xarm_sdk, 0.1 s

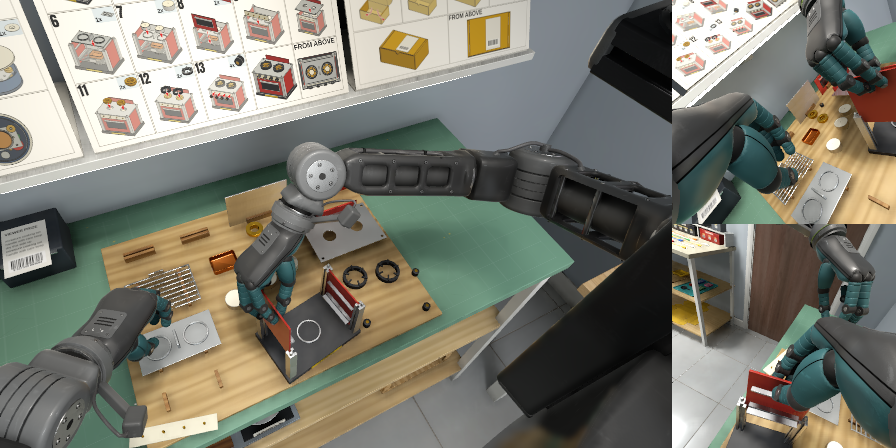R 384 92 194, -35 5 -93, 0 100 6, 0, tips 15 39 124, 23 53 126, 6 55 125, -10 41 60. L 435 251 210, 20 -17 -96, -74 62 -26, 15, tips 15 -32 124, 24 -62 125, 7 -62 125, -10 -40 66. Base. Camera 113 222 798, 48 -39 -79, -55 -83 9
right.set_servo_cartesian([384.5, 92.1, 193.6, 176.5, -20.6, -178.5])
right.set_gripper_position(3)
right.move_thumb(14.9, 38.6, 124.2)
right.move_index(23.3, 53.3, 125.5)
right.move_middle(6.1, 54.5, 125.2)
right.move_ring(-10.0, 41.2, 60.4)
left.set_servo_cartesian([434.6, 250.8, 210.2, -164.8, -0.2, -130.3])
left.set_gripper_position(136)
left.move_thumb(14.6, -31.6, 124.4)
left.move_index(23.8, -61.7, 125.3)
left.move_middle(6.6, -62.2, 125.5)
left.move_ring(-9.8, -40.3, 65.6)
base.move(0.0, 0.0, 0.0)

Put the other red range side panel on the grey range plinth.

right.set_servo_cartesian([384.5, 92.1, 169.6, 176.4, -20.6, -178.5])
right.set_gripper_position(0)
right.move_thumb(15.3, 42.2, 122.9)
right.move_index(22.8, 51.0, 124.8)
right.move_middle(6.0, 53.2, 124.6)
right.move_ring(-9.9, 41.2, 60.4)
left.set_servo_cartesian([434.8, 250.8, 210.5, -164.8, -0.2, -130.3])
left.set_gripper_position(138)
left.move_thumb(14.5, -31.4, 124.4)
left.move_index(23.8, -60.9, 125.5)
left.move_middle(6.5, -62.3, 125.5)
left.move_ring(-9.8, -40.4, 65.7)
base.move(0.1, 0.1, 0.0)
